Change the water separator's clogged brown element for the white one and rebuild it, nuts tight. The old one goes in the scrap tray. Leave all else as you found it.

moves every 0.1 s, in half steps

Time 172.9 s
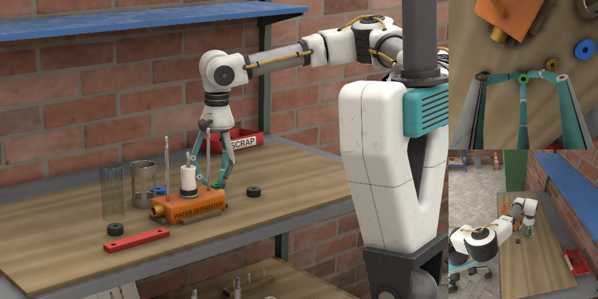C516 R492649684499600500437500578020t500485698i514508699m485508699e583559676

R500414494e501462496
R498388488
R494372483
R491364473
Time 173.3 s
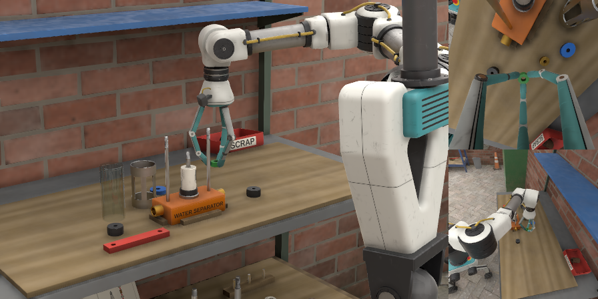C516 R491632683499600500437500578020t500485698i514508699m485508699e584552675

R486364464e486442486
R482368452
R478374437i480490492m520490492
R472388420
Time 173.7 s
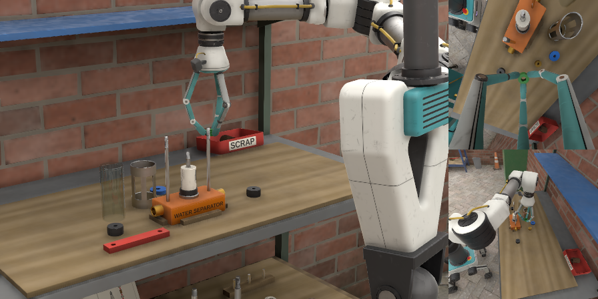C516 R488611675499600500437500578020t500485698i514508699m485509699e582543673

R464406406
R459432391e450458474
R455464381e446468474
R458506384e448486479
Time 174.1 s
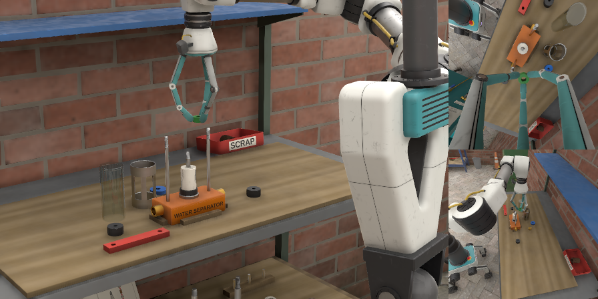C516 R482601659499600500437500578020t500485698i514508699m485509699e575535669

R462542396e451506487
R474562425e463522496
R485564455e480526503
R496546479
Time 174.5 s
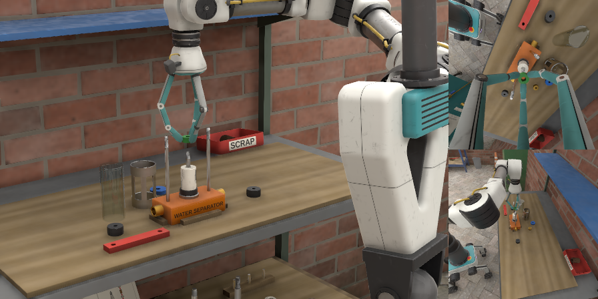C516 R477610647500600500437500578020t500485698i514508699m485509699e568537667

hold
hold
hold
Rt500512496m521490491
hold
